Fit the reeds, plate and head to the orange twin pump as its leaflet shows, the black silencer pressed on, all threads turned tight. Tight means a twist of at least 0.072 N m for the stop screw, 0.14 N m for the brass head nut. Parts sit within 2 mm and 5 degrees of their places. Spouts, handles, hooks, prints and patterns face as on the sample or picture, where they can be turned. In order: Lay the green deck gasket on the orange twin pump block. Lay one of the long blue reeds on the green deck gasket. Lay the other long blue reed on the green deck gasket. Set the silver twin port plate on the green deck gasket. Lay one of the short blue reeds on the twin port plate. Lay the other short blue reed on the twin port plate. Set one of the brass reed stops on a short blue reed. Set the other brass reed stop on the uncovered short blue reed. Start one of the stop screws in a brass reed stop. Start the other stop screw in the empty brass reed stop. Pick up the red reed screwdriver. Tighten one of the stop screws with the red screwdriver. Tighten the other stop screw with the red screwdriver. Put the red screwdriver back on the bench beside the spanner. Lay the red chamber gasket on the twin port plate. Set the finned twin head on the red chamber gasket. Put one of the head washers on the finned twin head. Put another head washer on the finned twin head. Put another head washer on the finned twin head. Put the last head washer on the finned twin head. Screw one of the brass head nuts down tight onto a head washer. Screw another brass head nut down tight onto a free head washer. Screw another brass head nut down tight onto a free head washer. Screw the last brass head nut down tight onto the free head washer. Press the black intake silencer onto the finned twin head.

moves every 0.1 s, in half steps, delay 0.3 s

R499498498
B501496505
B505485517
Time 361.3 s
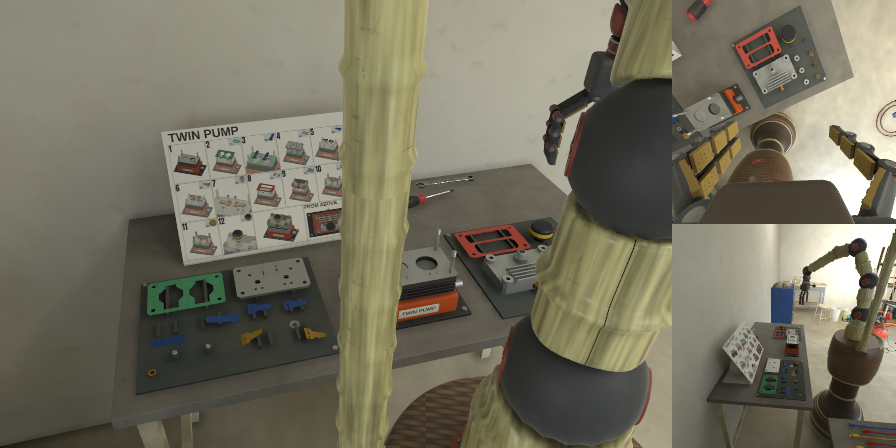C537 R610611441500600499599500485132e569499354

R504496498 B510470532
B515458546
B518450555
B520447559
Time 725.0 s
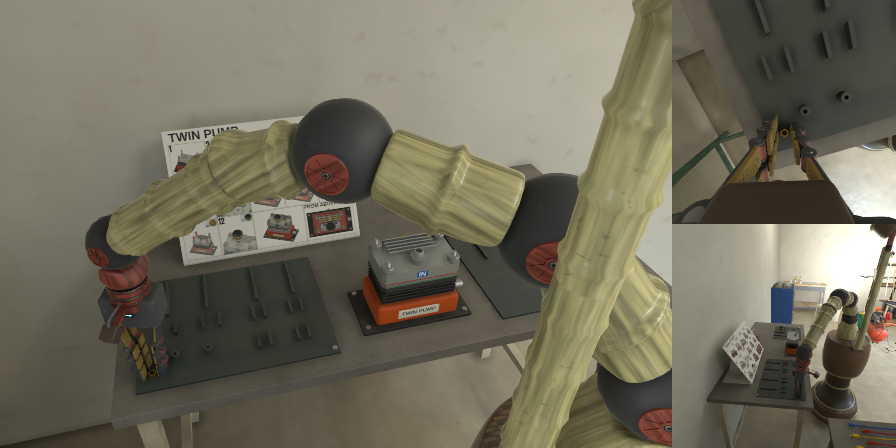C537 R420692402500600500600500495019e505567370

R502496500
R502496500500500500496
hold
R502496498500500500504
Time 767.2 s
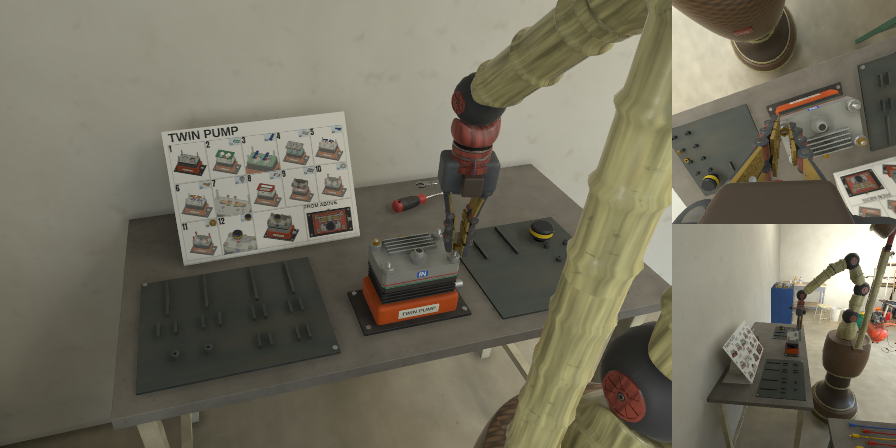C537 R558651438501600500400501503012e584519359

hold
hold
R502500500
R504504499
R504506499
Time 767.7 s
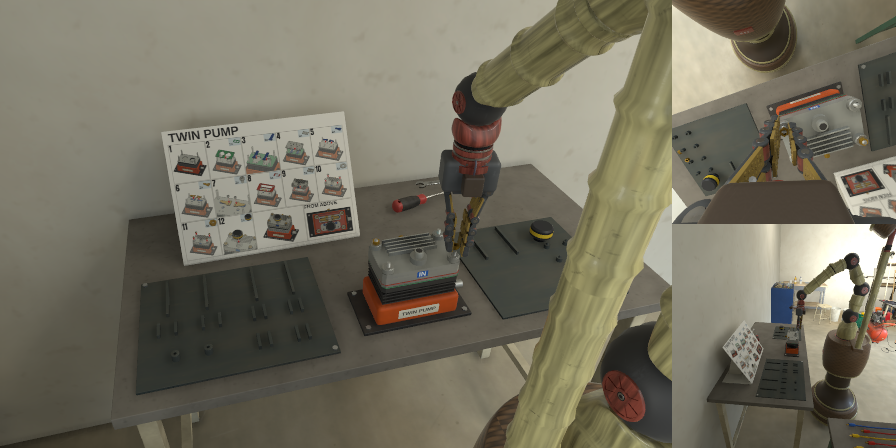C537 R558651438501600500400501503012e584519359

R504506499
R502506500
R502506498
R502506498
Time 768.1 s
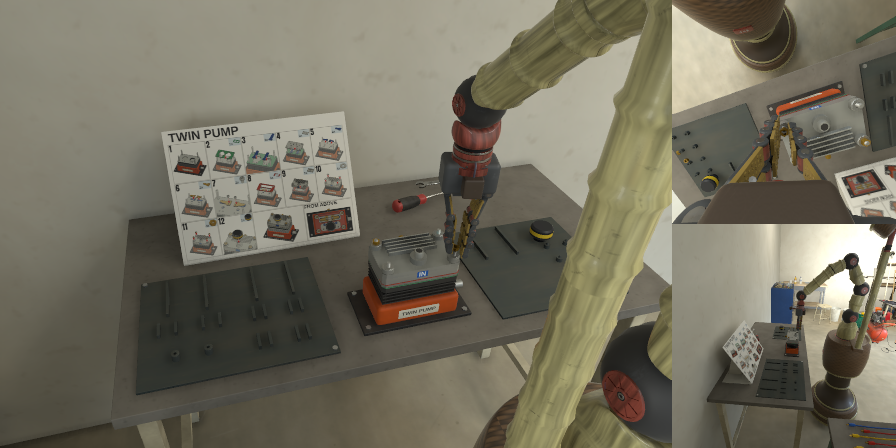C537 R558652439501600500400501503012e584519360

R502506498
hold
R502496498
hold
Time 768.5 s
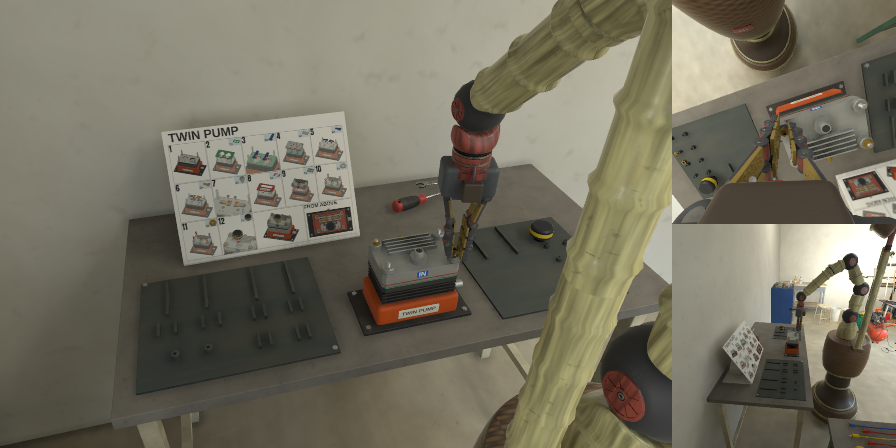C537 R558654439501600500400501503012e584519361

hold
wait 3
R500498498500548502490
R496498499500596502500
R496498501500614502500
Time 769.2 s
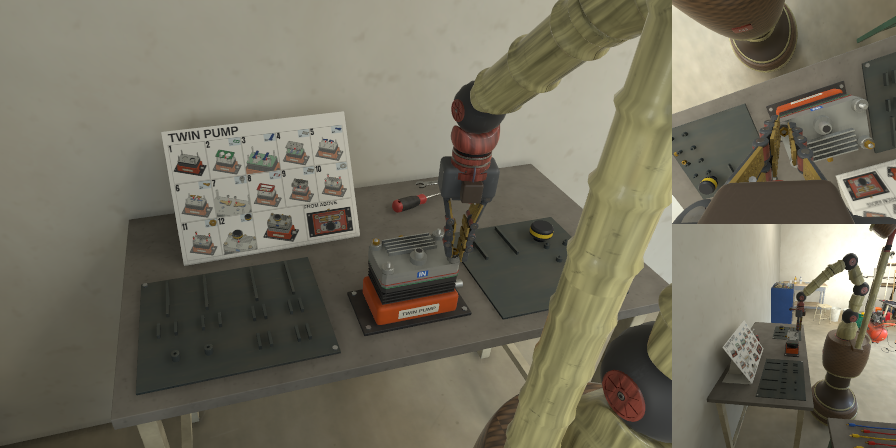C537 R558654439501600500400501503012e584519361

R496498501500614502500
R498498502500614502500
R499498504500616502500
R501498504500616500500
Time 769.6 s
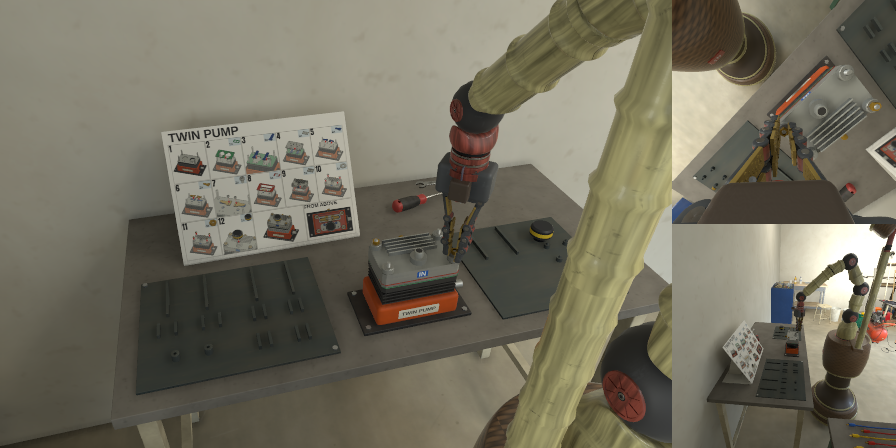C537 R557654439501600500417500556012e584520361

R501498504500616500500
R503498504500616502500
R505498503500616502500
R505498503500614500500
